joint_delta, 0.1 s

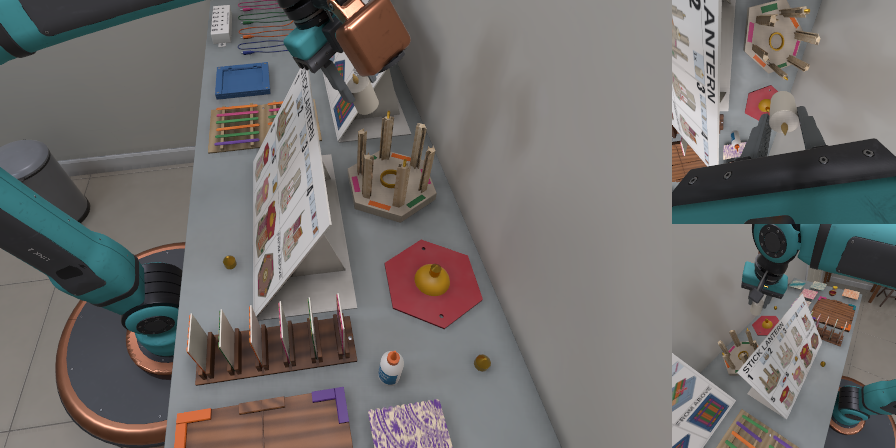R joints -40 -19 102 -9 71 72, 453 285 331, 44 17 -88, 42 83 37, 36. Base. Camera 648 -237 700, -25 55 -79, 92 39 -2

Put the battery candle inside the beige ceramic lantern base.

R465585447491571530464 B500500500
